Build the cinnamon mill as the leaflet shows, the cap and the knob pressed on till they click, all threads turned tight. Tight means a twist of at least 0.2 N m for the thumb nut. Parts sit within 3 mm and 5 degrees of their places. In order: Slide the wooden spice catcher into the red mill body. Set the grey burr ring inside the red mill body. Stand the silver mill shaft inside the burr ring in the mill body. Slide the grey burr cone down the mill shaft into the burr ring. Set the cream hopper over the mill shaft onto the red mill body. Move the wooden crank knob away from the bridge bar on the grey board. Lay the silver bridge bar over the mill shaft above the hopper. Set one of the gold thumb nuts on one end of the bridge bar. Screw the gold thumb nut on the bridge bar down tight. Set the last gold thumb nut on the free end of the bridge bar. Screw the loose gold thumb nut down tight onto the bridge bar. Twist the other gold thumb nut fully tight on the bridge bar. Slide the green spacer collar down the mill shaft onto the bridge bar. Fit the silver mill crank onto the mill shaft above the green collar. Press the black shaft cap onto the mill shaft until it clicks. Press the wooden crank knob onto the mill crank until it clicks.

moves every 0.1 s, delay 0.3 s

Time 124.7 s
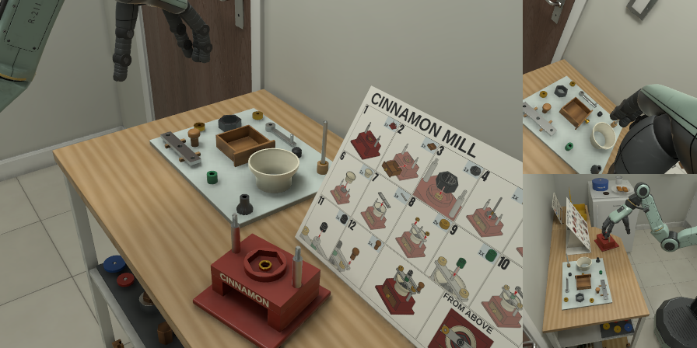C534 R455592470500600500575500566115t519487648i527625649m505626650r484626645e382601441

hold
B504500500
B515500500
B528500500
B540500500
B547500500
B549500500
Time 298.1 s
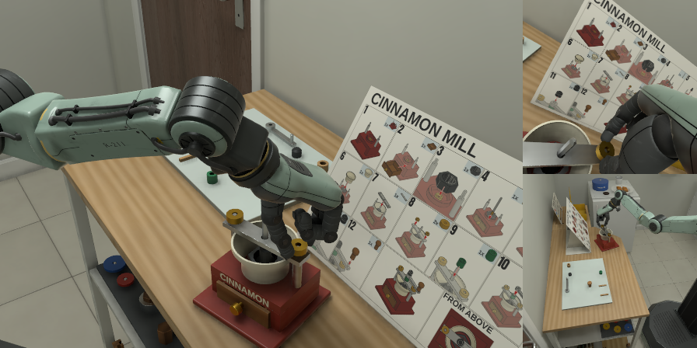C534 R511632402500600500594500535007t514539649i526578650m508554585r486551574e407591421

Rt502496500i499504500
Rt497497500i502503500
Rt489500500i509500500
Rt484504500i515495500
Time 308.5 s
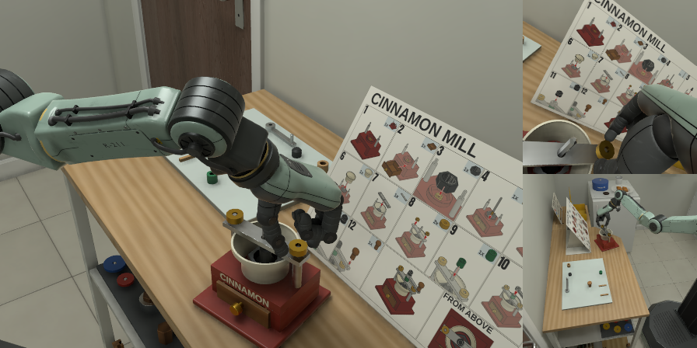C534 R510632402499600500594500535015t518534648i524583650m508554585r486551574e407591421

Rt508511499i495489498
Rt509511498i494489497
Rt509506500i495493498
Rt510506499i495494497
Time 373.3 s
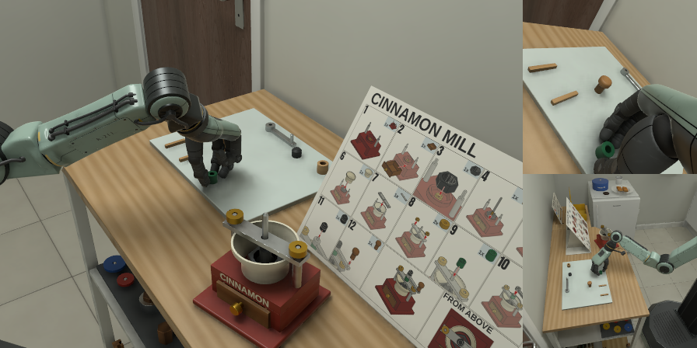C534 R473661490500600500557500582022t520536649i531578650m508578650r487548580e378631459

Rt500499500i499500500m500495500
Rt500505498i499498499m500499499r500500499
Rt501511496i499496498m500498498r500500497
Rr500500496
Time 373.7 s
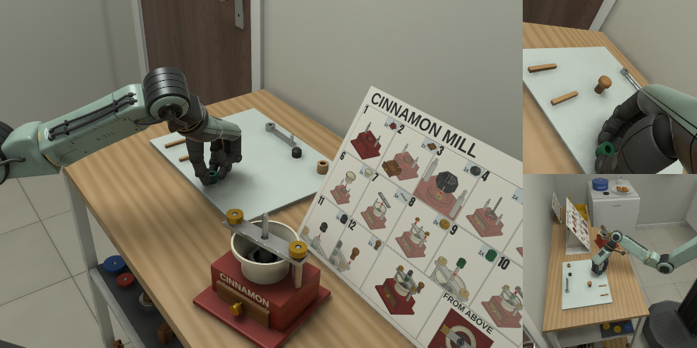C534 R473661490500600500557500582015t520539649i531573650m508572650r487548580e378631459

R500499500t500508498r500500496
R500491500i499495499m499496499r500500497
R501482497r500500497
R505476484t501508498r500500497
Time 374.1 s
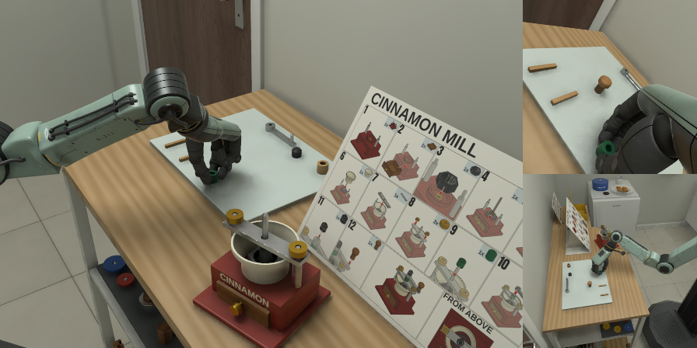C534 R473661490500600500557500582013t520541648i531574650m508573650r487548577e378631459

R509474470501501500500t501509498r500501497
R513474461501502500500i499495498m500496498r500501497
R514475457500502500500i499494498r500501497
R515475456t501510497r500501497
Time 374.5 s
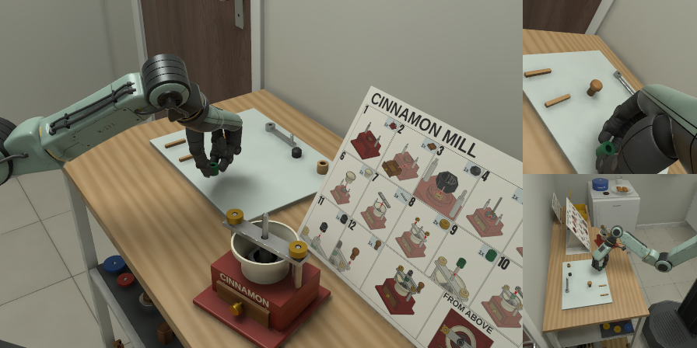C534 R474653485500600500557500582013t519541648i531573650m508572650r487549572e381629458

R514476457499502500500r500501498
R514477457t501511497r500502499
R515478456500502500500t501511497i499494498m500496498
R515478455m500495498
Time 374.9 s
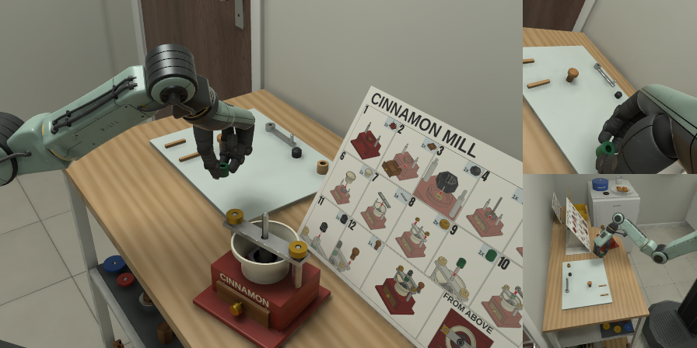C534 R481641466501600500559499581013t519541648i531573650m508572649r487550568e389622450

R514478455
R515479455499501500500
R515480455499502500500
R514480455
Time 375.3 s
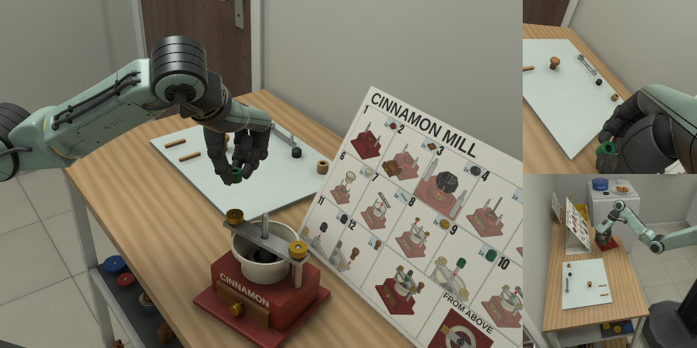C534 R488631446500600501561499579012t519541648i531573650m508572649r487552568e397613440

R514480455
R514481457500501500500
R513483461
R508493474499501499500
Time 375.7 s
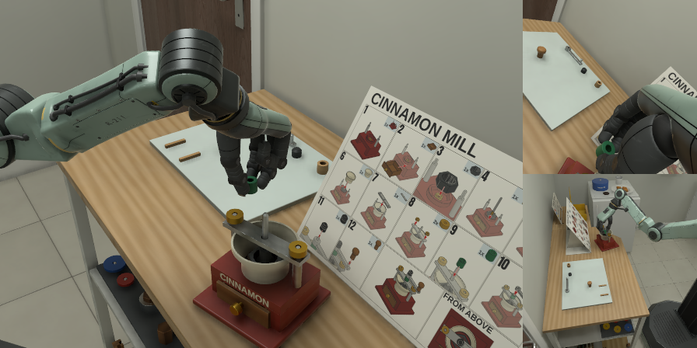C534 R494623426500600500562500578012t519541648i531573650m508572649r487552568e404600428

R504503489499501499500
R501505497
hold
R500500501
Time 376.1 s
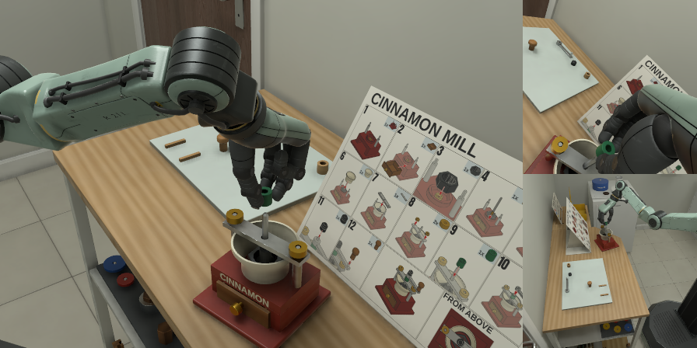C534 R499618412500600501563500577012t519541648i531573650m508572649r487552568e409585419

hold
hold
hold
R500501500
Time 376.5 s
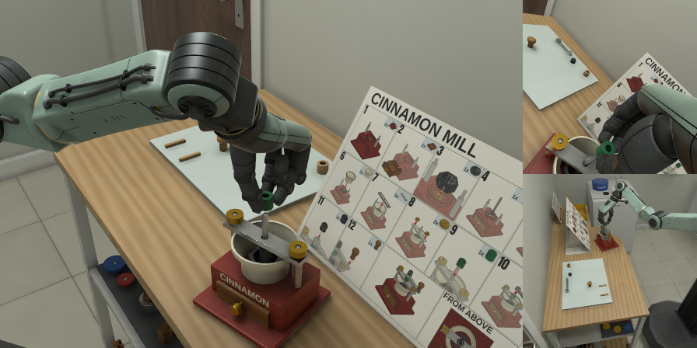C534 R499619411500600500563500577012t519541648i531573650m508572649r487552568e409585419

R499503499
R499504499501500501500
R499504500
R500503500500500500500
R500503500
R500503501
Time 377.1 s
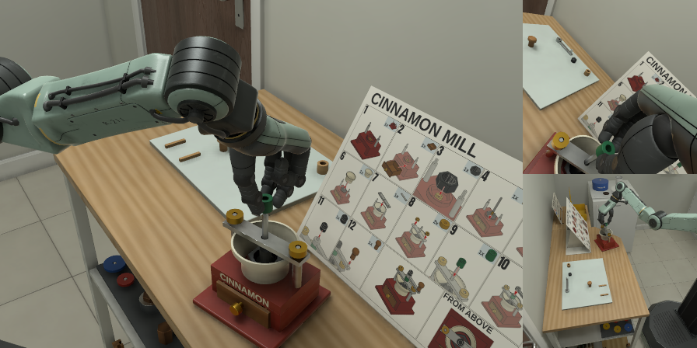C534 R499620411499600501563500577012t519541648i531573650m508572649r487552568e409586419

R500504501
R500504500
R499504500
R499504500
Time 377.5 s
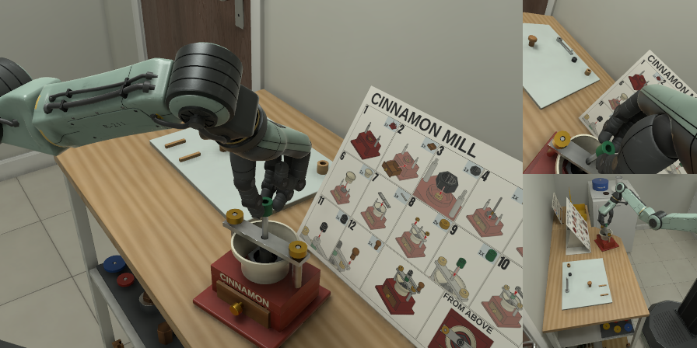C534 R499621411499600501563500577012t519541648i531573650m508572649r487552568e409586419

R500504500
R500504500
R500505500
R500505500
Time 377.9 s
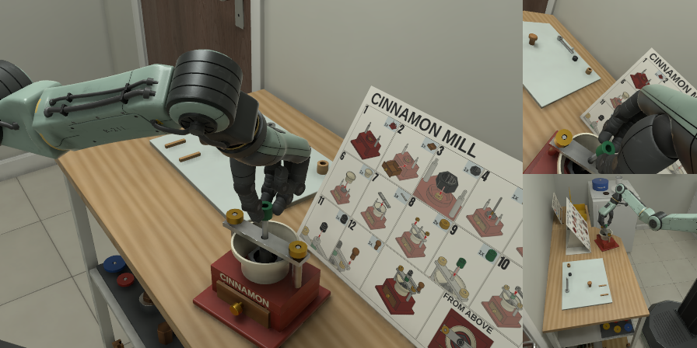C534 R499623411499600501563500577012t519541648i531573650m508572649r487552568e408587419

R499505501
R499505501
R500505500
R501505500
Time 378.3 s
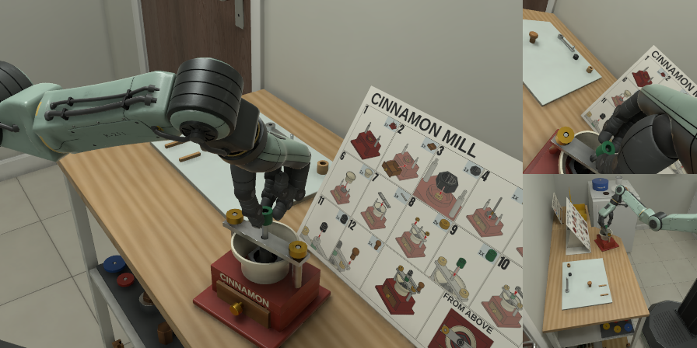C534 R499625411499600501563500577012t519541648i531573650m508572649r487552568e408587419

R500505500
R499505500
R499505500
R500505500
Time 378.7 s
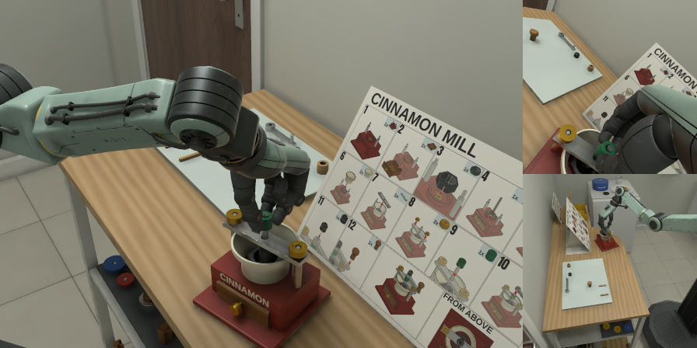C534 R499628411499600501563500577012t519541648i531573650m508572649r487552568e408588419

R500506500
R500505500
R500505501
R500504501
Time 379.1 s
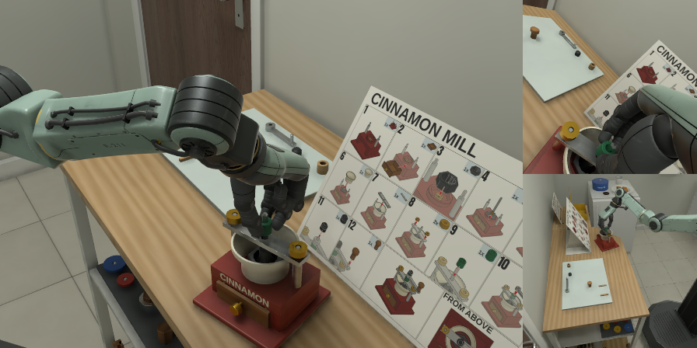C534 R499630411499600501563500577012t519541648i531573650m508572649r487552568e407589419

hold
hold
Rt500509498i499495499m500497499
Rt500503500i500498500m500499500
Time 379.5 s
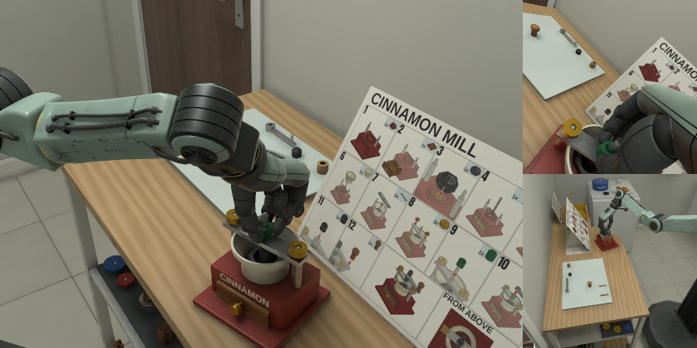C534 R499633411499600501563500577012t519541648i531573650m508572649r487552568e407590419

Rt500499500i500501500m500501500
hold
Rt500499499
Ri500501500m500501500
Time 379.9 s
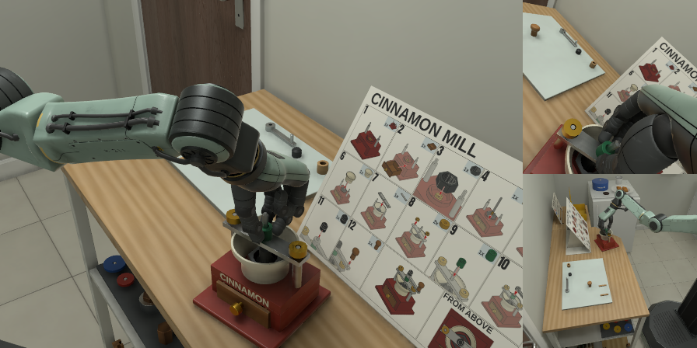C534 R499632411499600501563500577013t519540649i531573650m508572649r487552568e407590419

Rt500497500i500503500m500503500
Rt500492500i500508500m500508500r500499503
Ri500506500r500499506
Rt500496500i500503500r500499506
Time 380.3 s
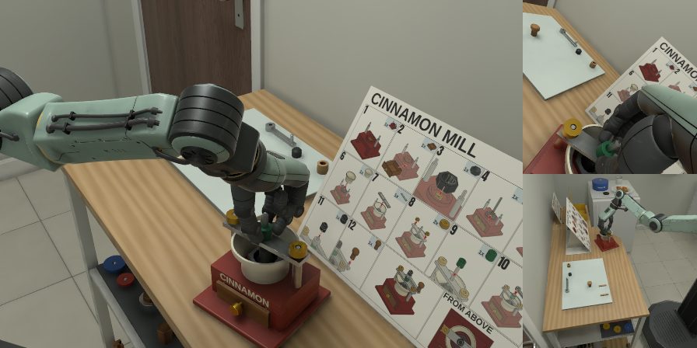C534 R499633411499600501563500577017t519538648i531575650m508574649r487552568e407590420

Rr500499506
Rr500498505
R500498500r500498504
R500490500r500499503
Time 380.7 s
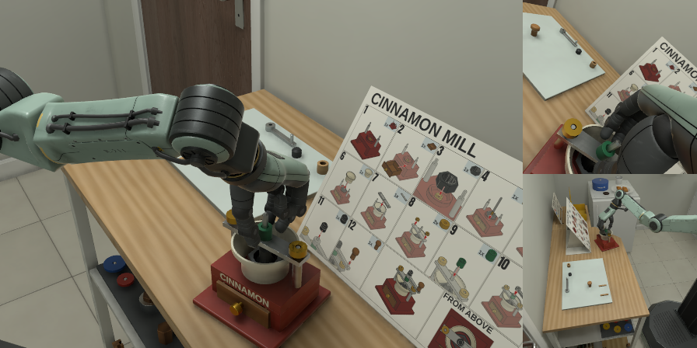C534 R499633411499600501563500577031t519531648i531581650m508581649r487551574e407590420

R500480501
R500470506500502500500
R500466514500504500500
R501480530500506500500
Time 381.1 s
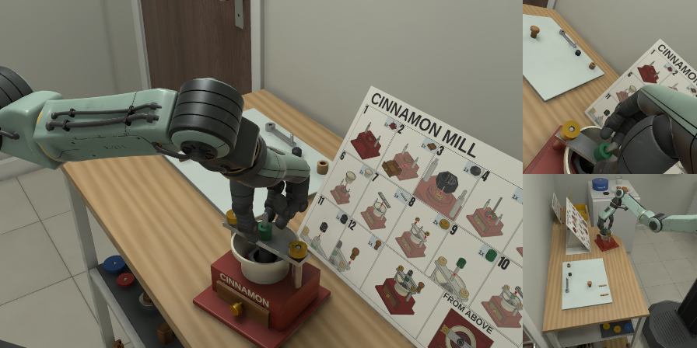C534 R499630411499600501563500577031t519531648i531581650m508581649r487548579e407589419

R502499545500508500500
R502510552500507500500
R502511553500504500500
R502510552500503500500
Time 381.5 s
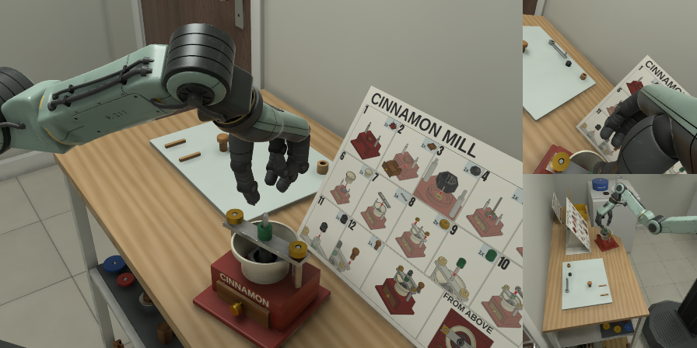C534 R499619421500600501569500572031t519531648i531581650m508581649r487549580e408591423

R502509551500503500500
R502509551500503500500
R502509552500502500500
R502509552500502500500
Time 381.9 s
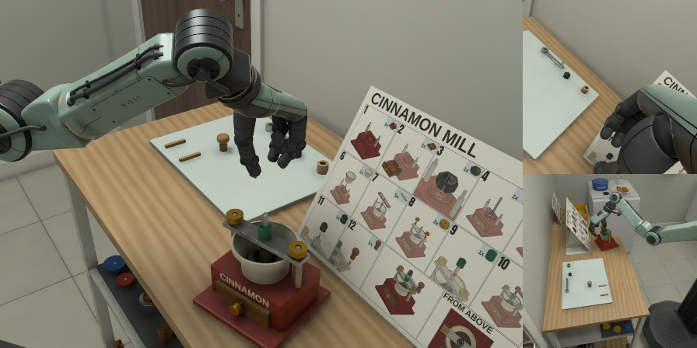C534 R500623442500600500574500568031t519531648i531581650m508581649r487549580e406602437

R502509551501503500500
R502509551
R502509551500502500500
R501509551500502500500
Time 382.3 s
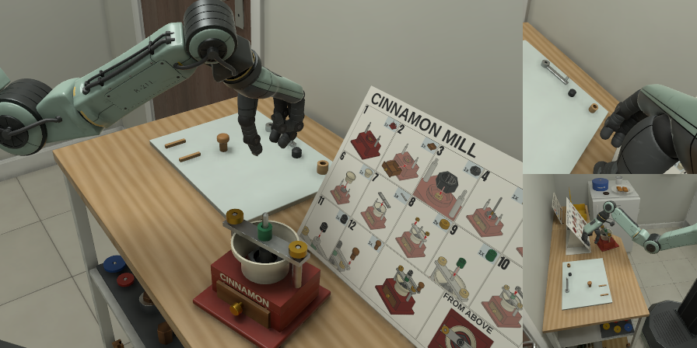C534 R501628468500600500577500564031t519531648i531581650m508581649r487549580e404607449

R501509552500502499500
R502509552500502499500
R502509551500502500500
R503508551500502499500
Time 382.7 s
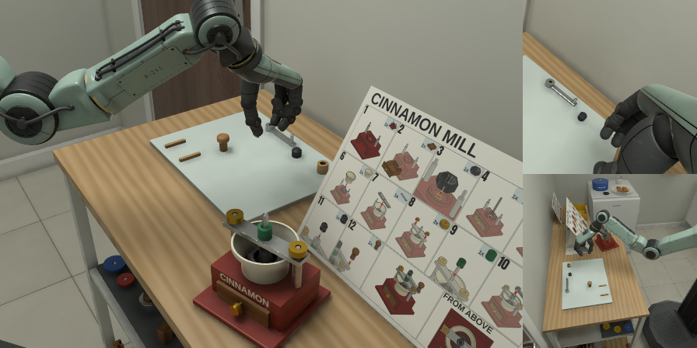C534 R501632491499600500579500561031t519531648i531581650m508581649r487549580e403609461

R502509551500502499500
R501509551500502500500
R502508551501502499500
R502508549501502499500
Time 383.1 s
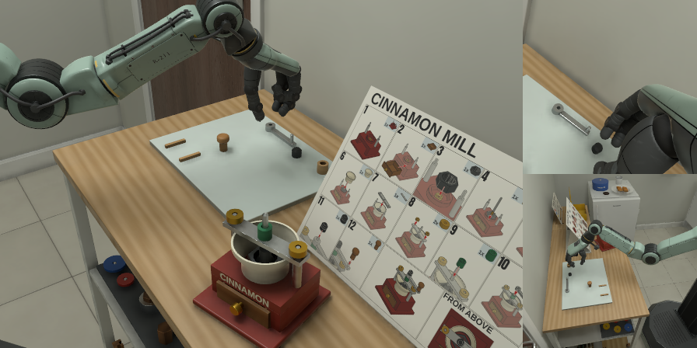C534 R502635511500600500581500559031t519531648i531581650m508581649r487549580e402609473

R502508544
R502505534500501499500
R501504522
R500502510
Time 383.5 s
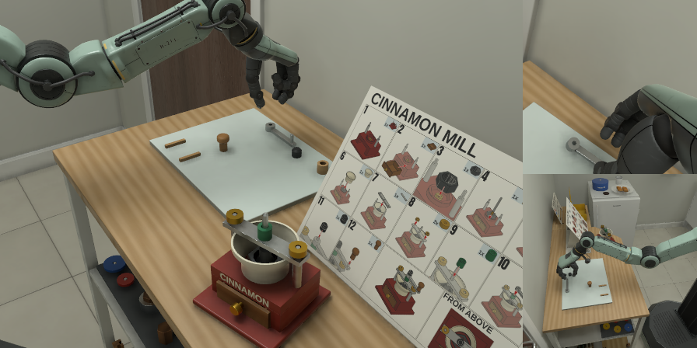C534 R502640536499600500583501556031t519531648i531581650m508581649r487549580e402604485

R500500502
hold
hold
R500506500
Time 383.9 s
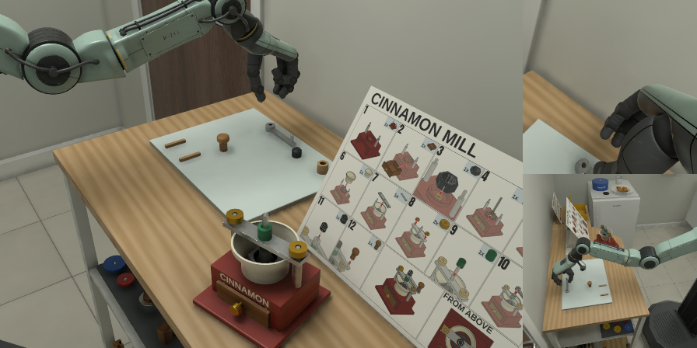C534 R503641545500600500583500556031t519531648i531581650m508581649r487549580e403601491

R500514500
R500524499
R500530499
R500531499
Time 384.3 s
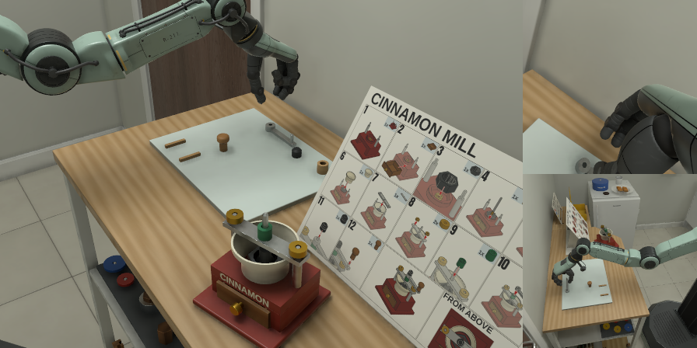C534 R503643545500600500583500556031t519531648i531581650m508581649r487549580e402601491

R500528500
R500521500
R500514500
R500507500
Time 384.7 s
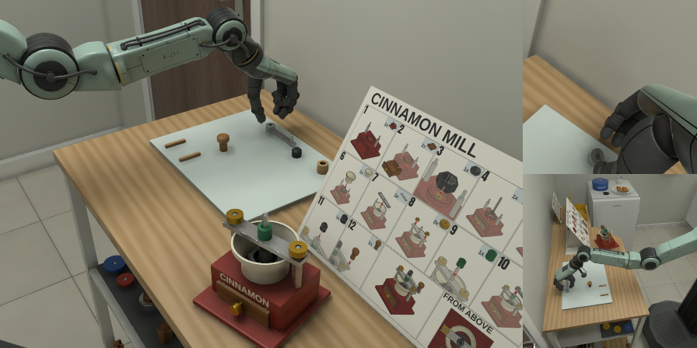C534 R503656544500600500583500556031t519531648i531581650m508581649r487549580e401603490

R500502500500501500500
Rt501500500
hold
Rt501501500i500499500m500499500
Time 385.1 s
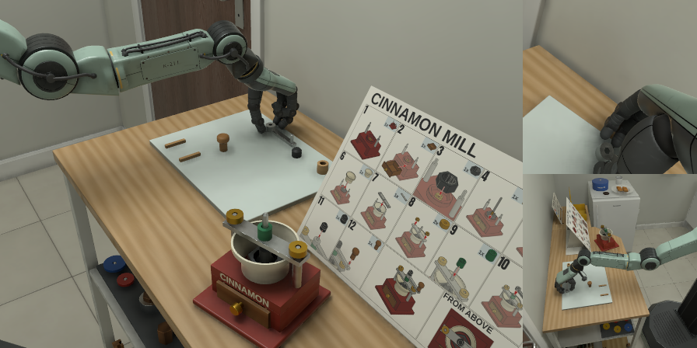C534 R503662544500600500583500556031t519531648i531581650m508581649r487549580e401603490

Rt500504500i500495500m500496500
hold
Rt500504500i500495500m500496500
Rt500504500i500495500m500496500
Ri500495500m500496500
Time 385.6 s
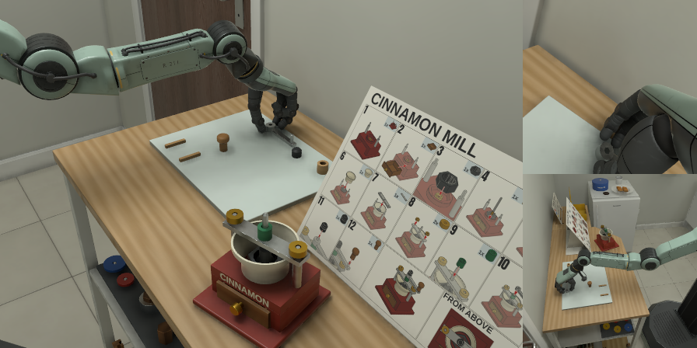C534 R503662544500600500583500555026t519533648i531578650m508579649r487549580e401603490

Rt500504500i500495500m500496500
Rt500499500i499500500m500496500
Ri500501500m500496501
Rt500504499i500497499m501500500
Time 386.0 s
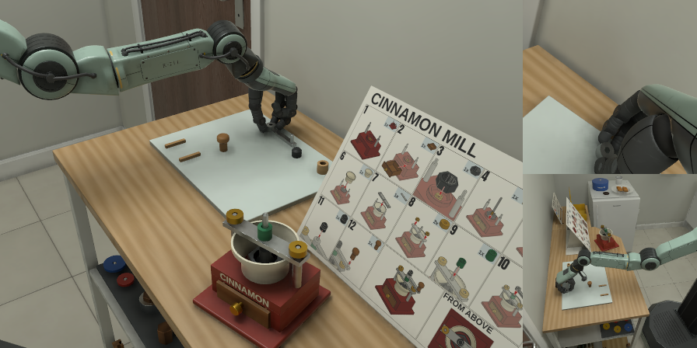C534 R503661544500600500583500555018t519536649i531573650m508574649r487549580e401603490

Rt501512497i499493498m500498498r500500497
Rt501513497r500500496
R500499500t501513497i499493498m500496498
R500491499m500495498r500500497
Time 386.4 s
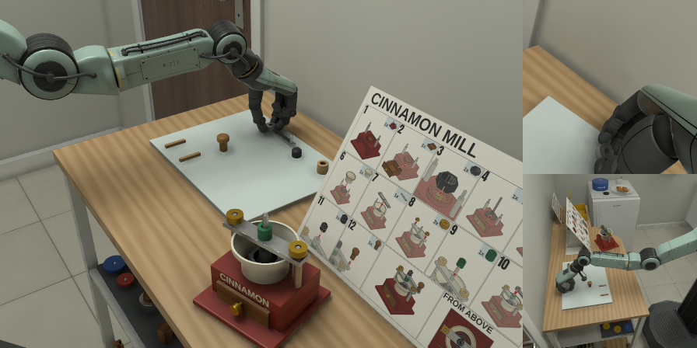C534 R503661544500600500583500555017t519536649i531572650m508572650r487549580e401603490

R500482496t502512497i499492498r500500497
R499478482500499500500t502513497r500500497
R498478467500498500500r500501497
R498479456t502514496i498491497m499494497r500501497
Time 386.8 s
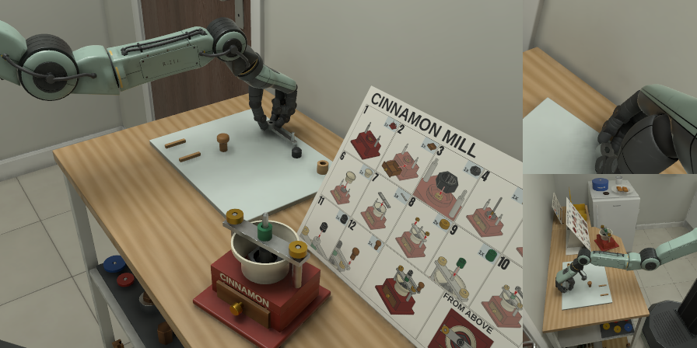C534 R503659544500600500583500555015t519538648i531572650m508572649r487549575e401603490

R499481452500498501500t502516495i498490497m499493497r500501497
R498482451500498501500t502517495r500501497
R498482451500498501500i498489496
R498481451500498501500r500501498
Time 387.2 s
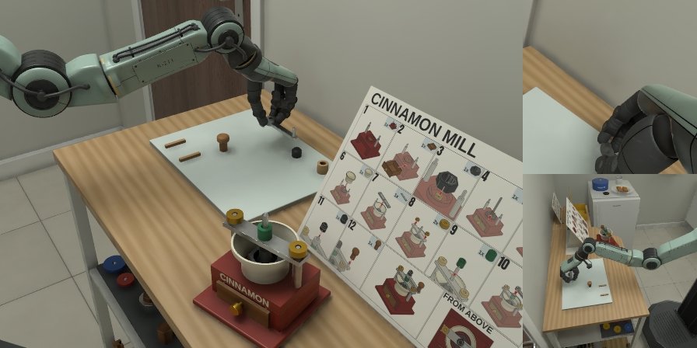C534 R502650531501600500582499557014t519538649i531572650m508572649r487549571e400608483

R498481450499498500500r500501499
R498482450499498500500
R498482451500498501500
R498482451500498501500
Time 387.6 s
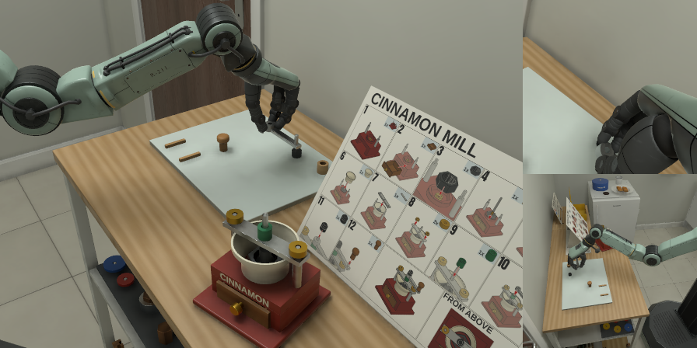C534 R502642510500600501581499559014t519539649i531572650m508572649r487551568e400611472

R498483450500498501500
R498484450499498501500
R498485450499498501500
R498486450500497500500
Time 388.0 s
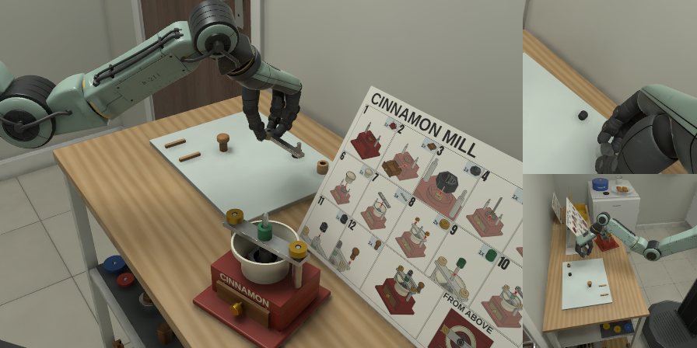C534 R501633485501600501579499562014t519539649i531572650m508572649r487551568e401611461

R498487449500497500500
R498488449500497500500
R498489450500497500500
R498491450499498501500
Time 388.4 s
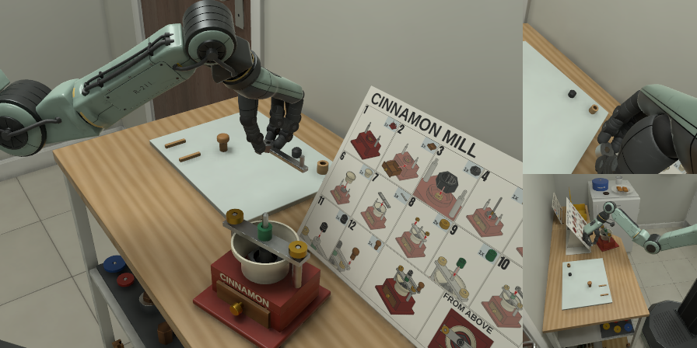C534 R501627463501600500576499565014t519539649i531572650m508572649r487551568e403608450

R498491449499498501500
R498490449500497500500
R498490449500496500500
R498489452499494500500
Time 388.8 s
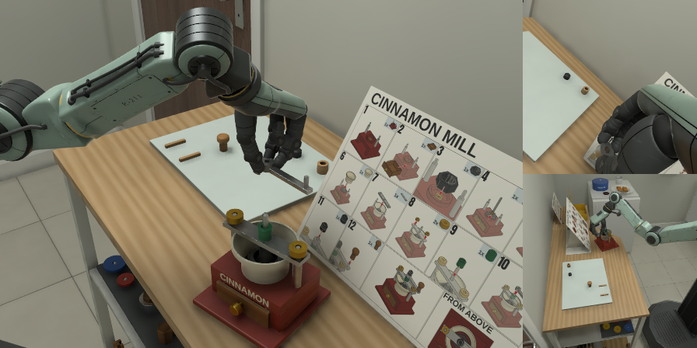C534 R500622440500600500573500568014t519539649i531572650m508572649r487551568e406602437

R498489457499492500500
R498496472500494500500
R499504486500497500500
R500505495
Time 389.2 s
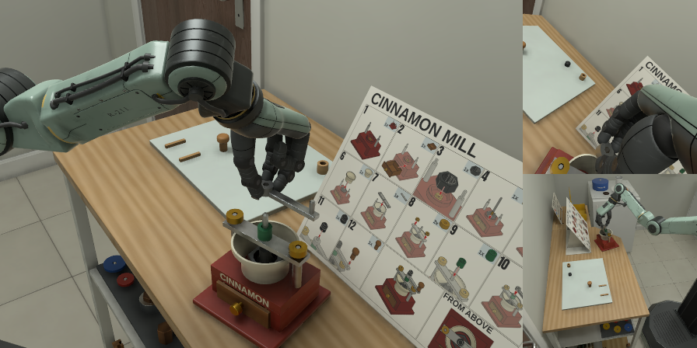C534 R500619420500600500569500573014t519539649i531572650m508572649r487551568e408592424

hold
hold
Rt503517494
R500501500500499499500
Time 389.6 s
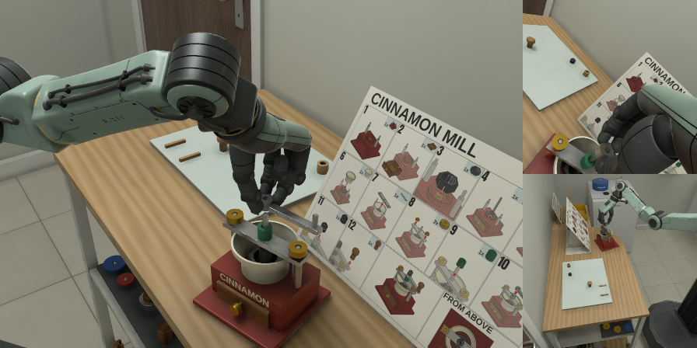C534 R499619411500600500564500577014t519539649i531572650m508572649r487551568e409586419

R500503500500498498500
R499504500500499498500
R499503501500499498500
R499503501
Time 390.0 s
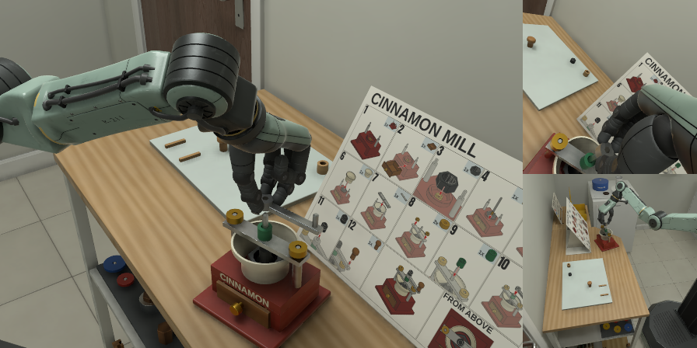C534 R499619411501600500563499578014t519539648i531572650m508572649r487551568e409586419

R500503500
R500503500
R500503500
R500504500
